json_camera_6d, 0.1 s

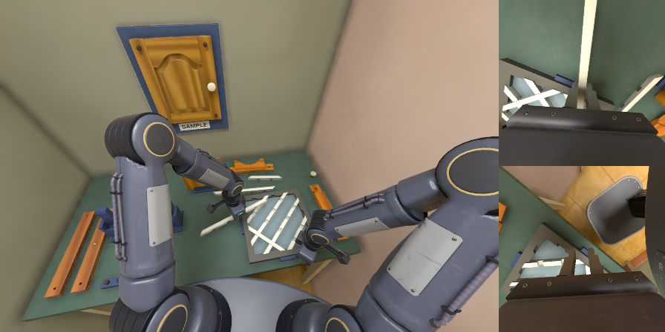R 193 310 649, 0 68 74, -57 61 -56, 23. L -60 206 765, 0 68 74, -51 -64 58, 13. Base. Camera 769, 0 -68 -74
{"right": {"position": [0.193, 0.310, 0.649], "rotation": [0.824, 0.418, -0.383, -0.567, 0.606, -0.558], "gripper": 0.023}, "left": {"position": [-0.060, 0.206, 0.765], "rotation": [-0.863, 0.373, -0.341, -0.506, -0.636, 0.583], "gripper": 0.013}, "base": [0.000, 0.000, 0.000]}

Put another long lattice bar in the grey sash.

{"right": {"position": [0.193, 0.310, 0.649], "rotation": [0.824, 0.418, -0.383, -0.567, 0.606, -0.558], "gripper": 0.023}, "left": {"position": [-0.028, 0.202, 0.769], "rotation": [-0.935, 0.264, -0.239, -0.356, -0.681, 0.640], "gripper": 0.000}, "base": [0.000, 0.000, 0.000]}
